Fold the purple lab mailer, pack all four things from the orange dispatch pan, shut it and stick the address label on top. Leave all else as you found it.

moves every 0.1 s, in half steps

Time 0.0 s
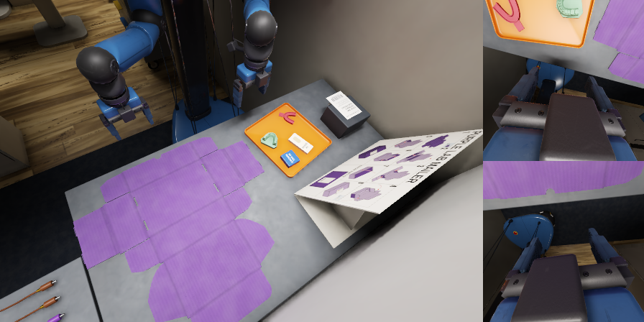C562 R429649353500600500420500440094e436613429 L518640383500600500420500440094e521602460

R500502500 L500502500
B501498500
B502491499
B504482497
B506473496
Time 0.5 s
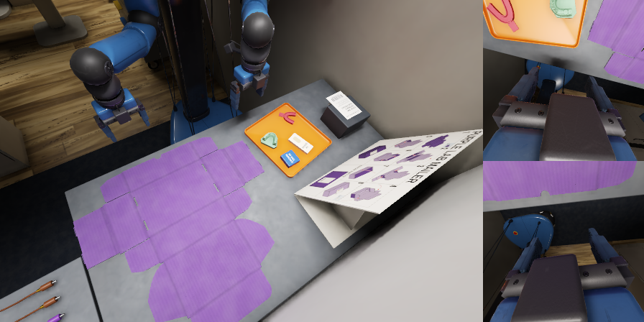C562 R425648349500600500420499440094e433613426 L515640379500600500420499440094e519602457

B508466495
B510459493
B512452492
B513447492
B513443491
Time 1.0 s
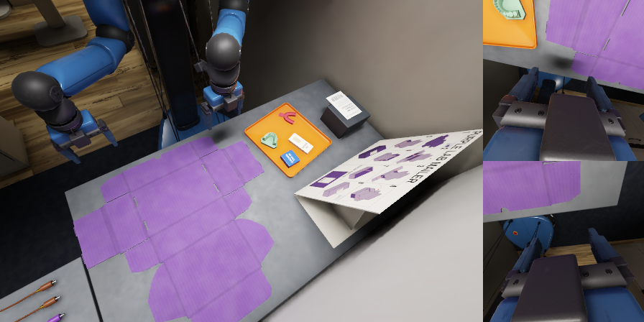C562 R404649329500600500418500443094e416613408 L494640356500600500418500443094e502602436

B514441491
B514439491
B514439490
B514439490
B514442491
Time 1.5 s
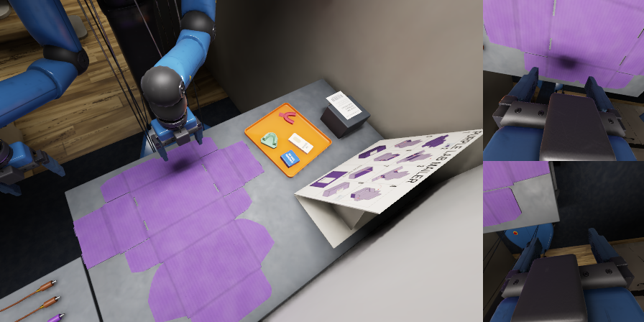C562 R375649305500600500416500446094e390613384 L466640329500600500416500446094e477602408

B513445492
B512450492
B511456493
B509463494
B507470496
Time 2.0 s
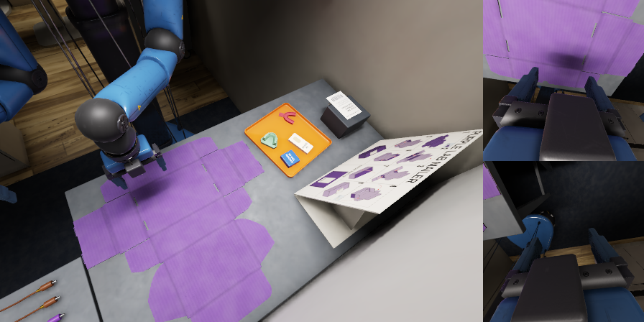C562 R354649288500600500415500448094e370612365 L445641309500600500415500448094e458602387

B505478497
B503487498
hold
hold
hold
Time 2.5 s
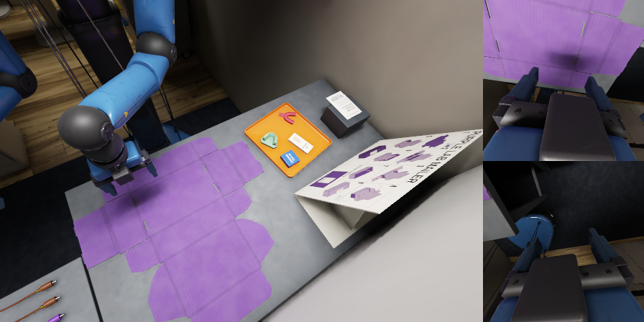C562 R350649285500600500414500448094e365613361 L442640306500600500414500448094e453602382

hold
hold
hold
hold
hold
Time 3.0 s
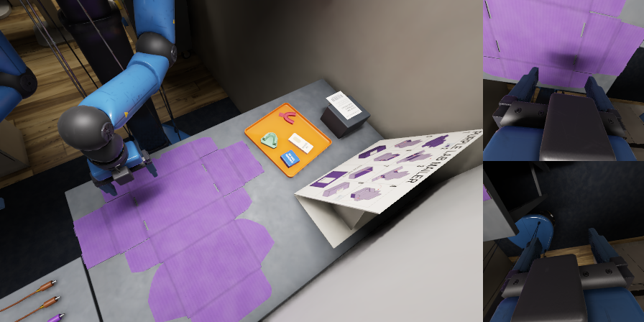C562 R350649285500600500414500448094e365613361 L442640306500600500414500448094e453602382

hold
R502498502 L502500502
R500490500e500488500 L500490500e500488500
R498474500e500470500 L498474500e500470500
R498462500e500460500 L498462500e500458500
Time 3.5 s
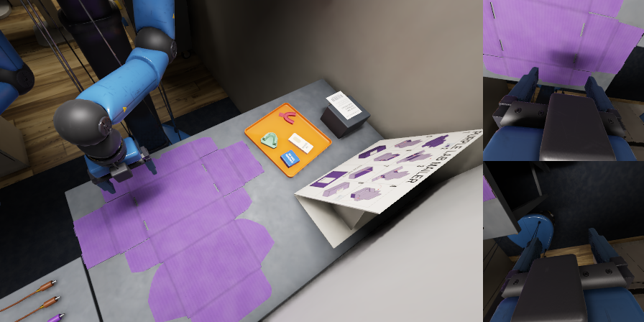C562 R350644285500600500414500448094e365609361 L442636306500600500414500448094e453599382

R500462500e500458500 L500460500e500458498
R500468502e500462500 L500466500e500462500
R500482502e500478500 L500482502e500478500
R500496500
hold
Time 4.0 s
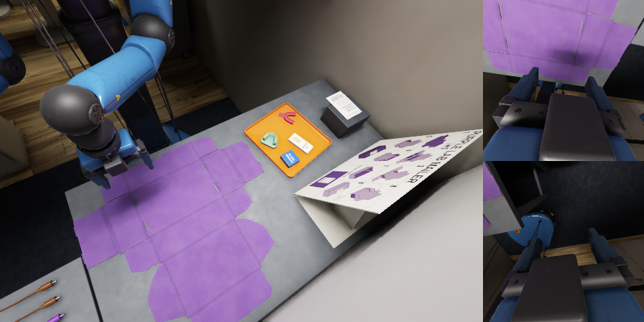C562 R350638285500600500414500448094e365602361 L442630306500600500414500448094e453592383

L500502498
hold
R500502500500500500460 L500502500500500500460
R529510511500500500460 L523512524500500500460
R570522523500500500460 L556532558500500500460
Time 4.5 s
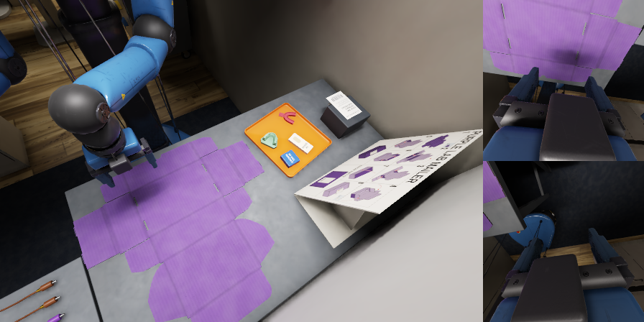C562 R354640286500600500414500449093e365602362 L445632309500600500414500448086e454593384

R596530532 L577546581
R603530537500500500460 L584548588500500500460
R601530536500500498460 L584548588500500500460
R598532532500500498460 L579548585500500500460
R598534532500500498460 L577548583502500498464
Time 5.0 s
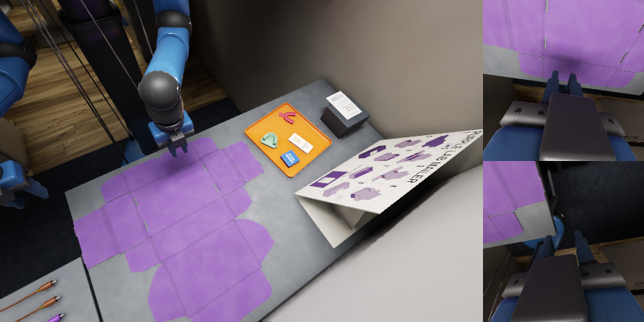C562 R382648296499600500414499448036e366602372 L468645333499600500414499448014e460601409

R598534532500500498460 L577548581
R600534532500500498471 L579548583
R600534534 L581548584
R574524524 L559536562
R532510510 L526516528
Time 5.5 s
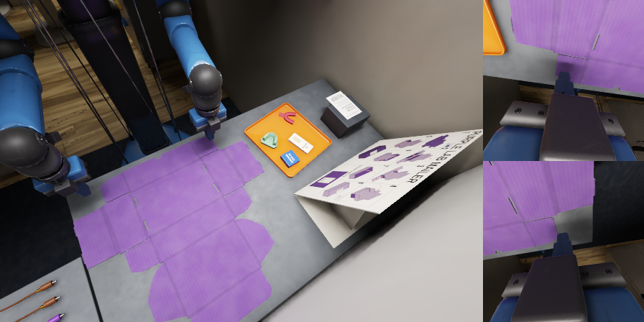C562 R406655304499600500414499448000e365602372 L487655353500600500414500448000e458602427

L505504503
R500502498
L497502496500500500500
L500502500
R502510500500498500500 L502512502
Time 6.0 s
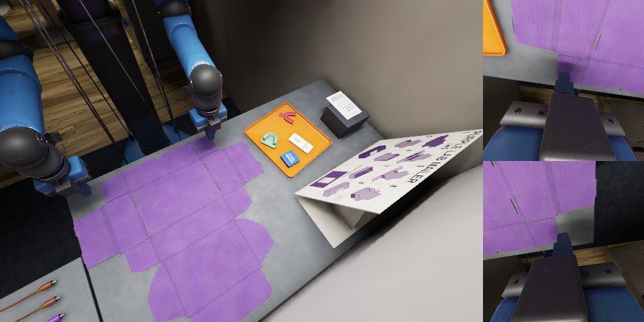C562 R406656303500600500414500448000e365602372 L487656353500600500414500448000e458602427

R502546498 L502548502500498500500
R500576498500498500500 L500574502
R500568498 L500560500
R502542500 L500534498
R509518506 L500520498
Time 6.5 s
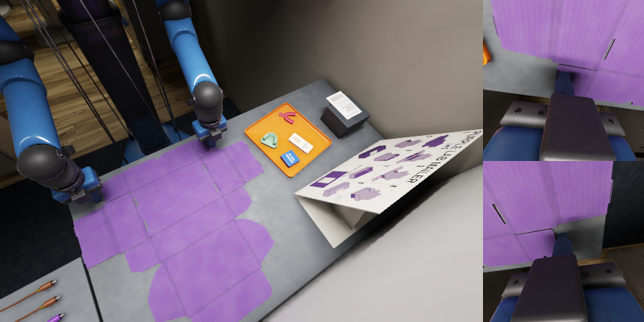C562 R406669303500600500415500447000e365602371 L487669353500600500415500448000e458602427

R514502511 L498516502
R512492510 L498514502
R509482504
R513474504
R516468507
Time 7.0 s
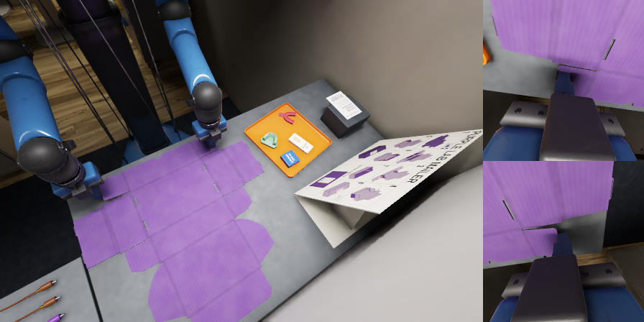C562 R408665305499600499415499447000e365602371 L487669353501600500415501448000e458602427

R523464512
R530462517
R537464523
R544470528
R553478531
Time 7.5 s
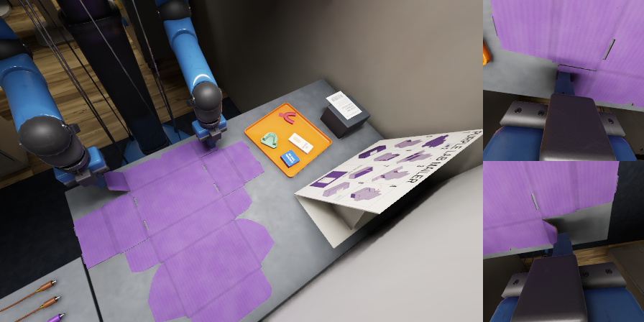C562 R416653310499600499415499448000e365602371 L487669353501600500415501448000e458602427

R557490534
R557504534
R553514533
R546532528
R539544523 L500510502
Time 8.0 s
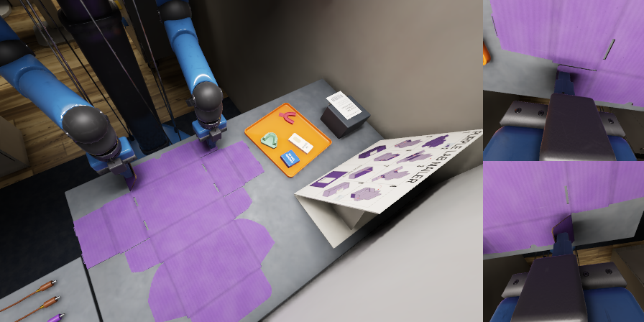C562 R430657319499600500415499447000e368602368 L487669353500600500415500448000e458602427

R530546517 L503498504
R520544510 L510486508
R511540506 L526486517
R505534505 L535498522
R503522504 L523516514
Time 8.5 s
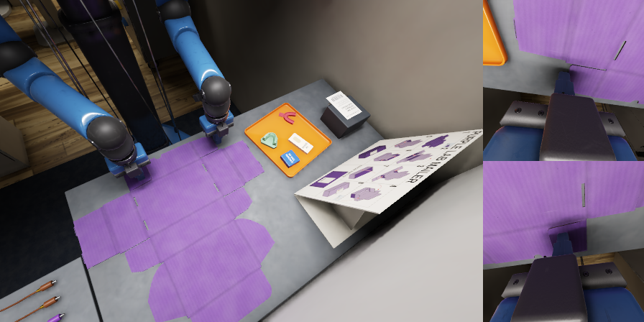C562 R434667321500600500415500447000e370602367 L493667356500600500415500448000e457602428

R500508502 L505526503
L491518494
L484504489
L488494490
L490484492498500502500
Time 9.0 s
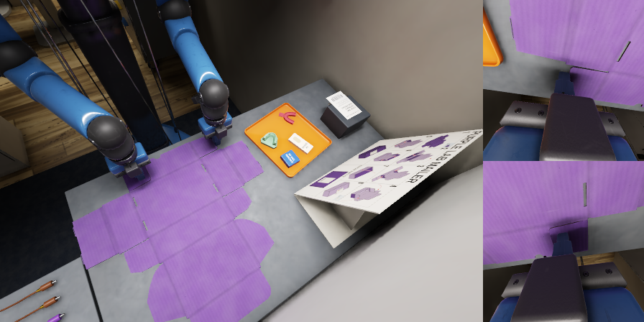C562 R434667321500600499415499447000e370602367 L491668356501600501415501447000e458602428

L488474490
L484468489
L479462486
L472460481
L465464476
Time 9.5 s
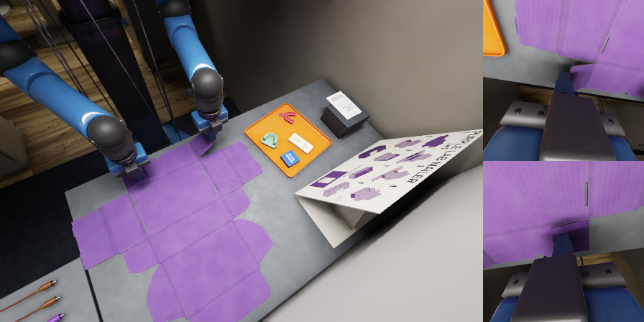C562 R434667321500600499415499447000e370602367 L487657353501600500415501447000e458602427

L458468471
L448478465
L444490462
L444506462
L448524465
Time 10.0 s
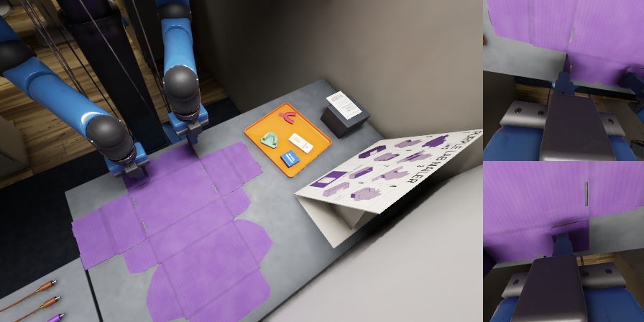C562 R434667321500600499415500447000e370602367 L473652344500600500415500447000e459602423

L456544470
L464548474
L474546483
L479544488
L486540492
